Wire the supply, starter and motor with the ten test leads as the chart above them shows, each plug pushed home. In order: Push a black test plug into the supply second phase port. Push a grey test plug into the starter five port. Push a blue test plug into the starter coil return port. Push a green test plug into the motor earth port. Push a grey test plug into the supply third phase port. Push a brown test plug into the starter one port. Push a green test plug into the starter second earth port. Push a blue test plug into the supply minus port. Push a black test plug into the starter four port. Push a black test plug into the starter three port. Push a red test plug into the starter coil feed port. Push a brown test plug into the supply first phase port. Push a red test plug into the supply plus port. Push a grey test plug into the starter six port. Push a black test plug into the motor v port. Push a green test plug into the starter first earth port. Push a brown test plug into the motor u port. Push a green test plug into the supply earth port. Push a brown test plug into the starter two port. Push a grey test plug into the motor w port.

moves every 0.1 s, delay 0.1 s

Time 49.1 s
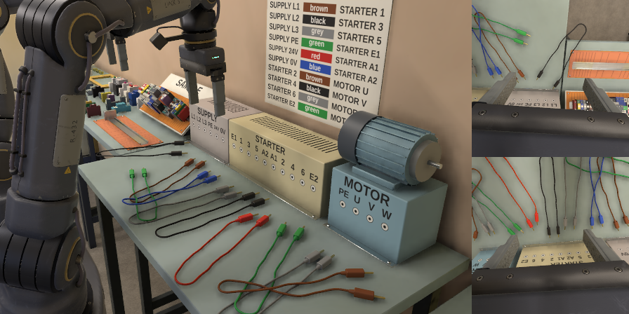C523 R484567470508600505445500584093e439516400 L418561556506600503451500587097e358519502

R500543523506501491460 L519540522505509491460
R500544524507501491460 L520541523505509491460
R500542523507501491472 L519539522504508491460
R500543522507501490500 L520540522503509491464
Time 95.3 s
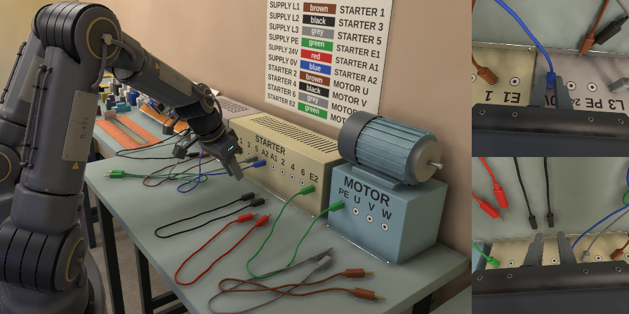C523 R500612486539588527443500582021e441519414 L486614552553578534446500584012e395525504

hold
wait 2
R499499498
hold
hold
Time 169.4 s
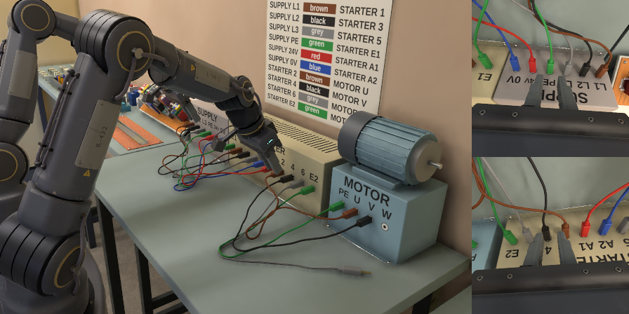C523 R523606481543587525451500587021e454523412 L469600563542586528445501583021e380523509

R516504451500515499500
R516504450500516499500
R515504450500516500500
R516504450500516500500
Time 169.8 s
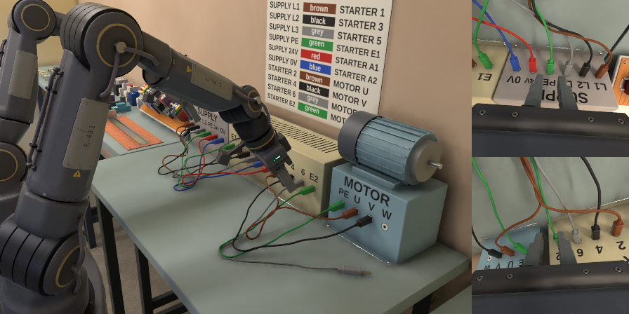C523 R530608460549586514472500596021e451520406 L469600563542586528445501583021e381523509

R516504451500516499500
R515504450500516499500
R515504451500516499500
R515504451500516499500
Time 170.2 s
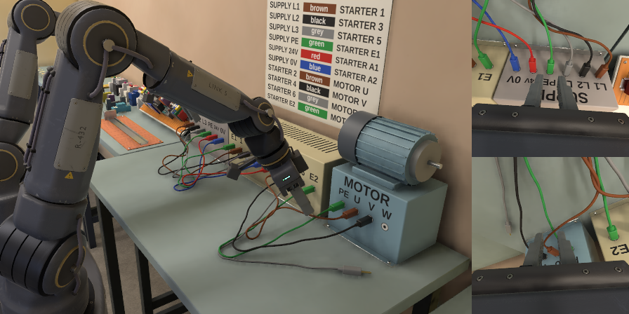C523 R537610438551586503495500600021e450519401 L469600563542586528445501583021e381523509

R514504455500515499500
R512503461499512499500
R509502471499509500500
R505501482500506500500
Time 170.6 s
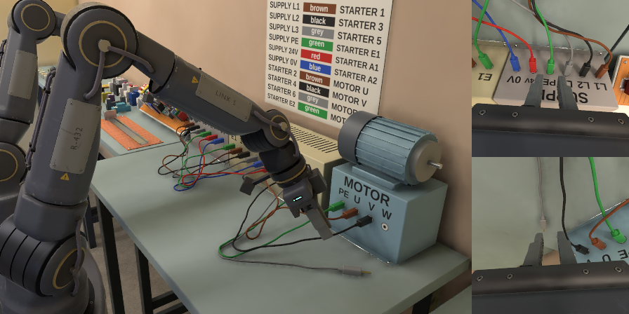C523 R543612420552585492515500599021e451519400 L469600563542586528445501583021e381523509

R502500491
hold
hold
hold
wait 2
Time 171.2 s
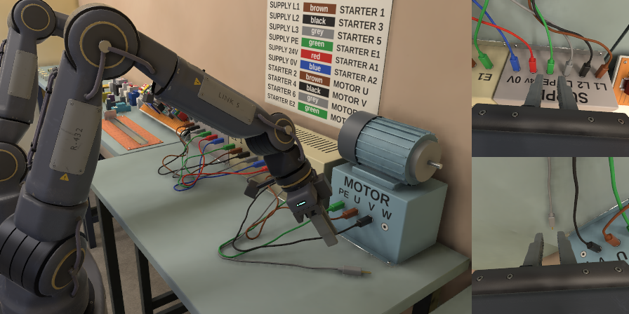C523 R544612417552585490519500598021e452519399 L469600563542586528445501583021e381523509

R499500500
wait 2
R500499500
hold
R501502499
R505509499500501500500
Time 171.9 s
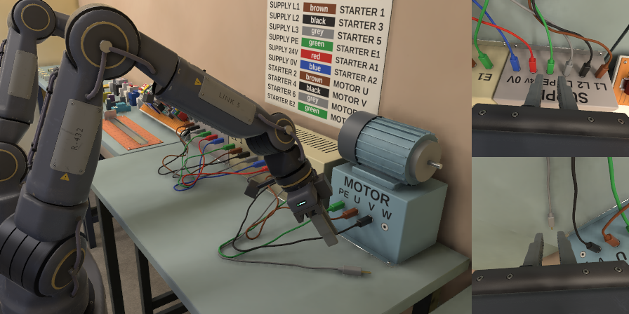C523 R544612417552585490519500598021e452519400 L469600563542586528444501583021e381523509

R510517499500501501500
R514524498500501502500
R516527497501501502500
R514525498
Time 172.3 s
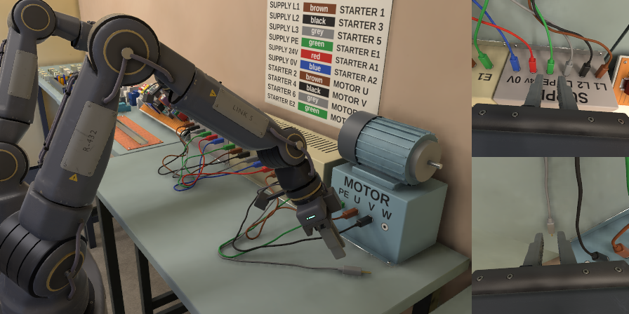C523 R549621417550586489520501598021e458523404 L469600563542586528444501583021e381523509

R511520498
R508514498
R504508498500500500479
R502503499
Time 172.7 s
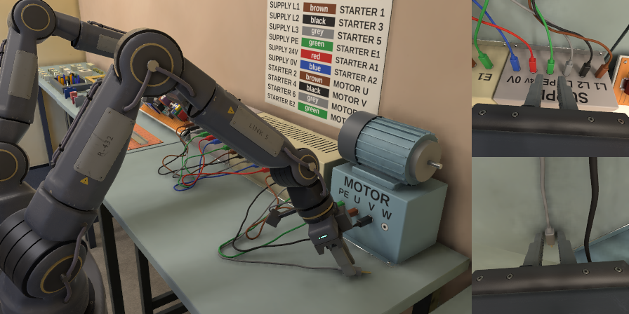C523 R554629416549587490521500598021e466528407 L469600563542586528445501583021e380523509

hold
hold
hold
hold
R497496500500499500500
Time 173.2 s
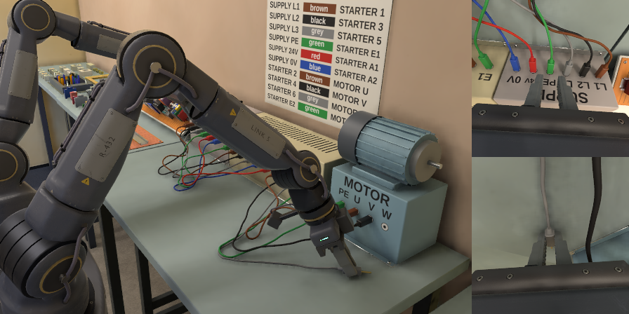C523 R554630416549587490521500598012e467529408 L469600563542586528444501583021e380523509

R493489500500497500500
R488479502500492500500
R481467503500483500500
R480461504500476500500
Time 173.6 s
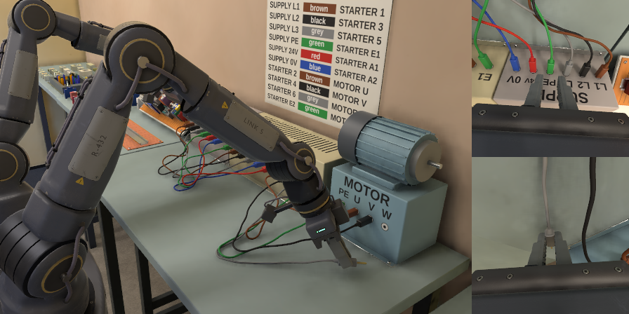C523 R551624417550587494512500599012e463525404 L469600563542586528444501583021e380523509

R486458507500472500500
R502466509500470500500
R525486510500471500500
R539502510500473500500
